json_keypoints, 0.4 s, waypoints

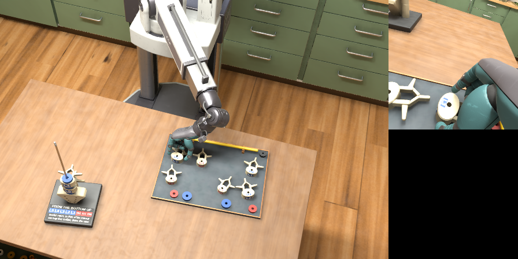R 570 236 40, 39 -5 -92, -11 -99 0, 31, tips 15 13 122, 15 82 123, 6 36 86, -9 31 78, -19 32 70. Base. Camera 1570 564 1615, -58 -15 -80, -29 96 3
{"arm": {"points": [522.8, 241.4, 150.1, 572.8, 261.4, 39.9, 567.3, 210.5, 40.1], "thumb": [15.1, 12.5, 121.9], "index": [15.3, 81.5, 123.0], "middle": [5.9, 35.9, 86.3], "ring": [-9.1, 31.3, 78.1], "little": [-18.6, 32.1, 70.3]}, "base": [0.0, 0.0, 0.000]}

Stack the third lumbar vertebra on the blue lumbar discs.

{"arm": {"points": [523.2, 241.1, 143.9, 572.9, 260.3, 33.5, 567.5, 210.4, 33.8], "thumb": [15.2, 14.9, 121.9], "index": [15.6, 81.2, 122.9], "middle": [5.7, 36.1, 86.7], "ring": [-8.9, 31.2, 78.1], "little": [-18.3, 32.3, 71.0]}, "base": [0.5, -0.1, 0.000]}
